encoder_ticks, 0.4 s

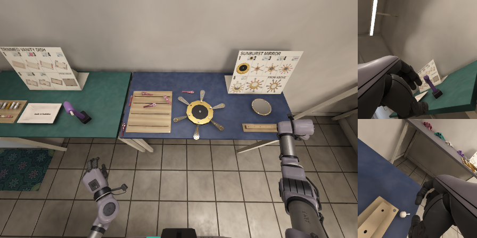R joints 17 38 60 1 -70 78, 446 -702 49, 4 1 -100, 4 -100 -1, 11, tips 16 28 108, 22 64 110, 5 44 74, -11 40 66, -27 37 60. L joints -55 24 117 -96 -52 125, 260 398 142, 62 44 -64, -53 -37 -77, 34, tips 15 -22 125, 23 -72 125, 5 -72 125, -11 -40 66, -27 -38 59. Torso joints 634. Base. Head 0 66. Camera 219 -1 786, 41 0 -91, 0 -100 0
2245,2483,2726,2063,1247,2940,11,16,28,108,22,64,110,5,44,74,-11,40,66,-27,37,60,1426,2318,3383,961,1457,3468,34,15,-22,125,23,-72,125,5,-72,125,-11,-40,66,-27,-38,59,634,0,0,2048,2048,2798

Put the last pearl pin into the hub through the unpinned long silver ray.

2247,2482,2725,2060,1246,2940,11,15,28,108,22,64,110,5,44,74,-11,40,66,-27,37,60,1425,2317,3383,959,1458,3470,35,15,-22,125,23,-72,125,5,-72,125,-11,-40,66,-27,-38,58,634,-2,-4,2041,2048,2798
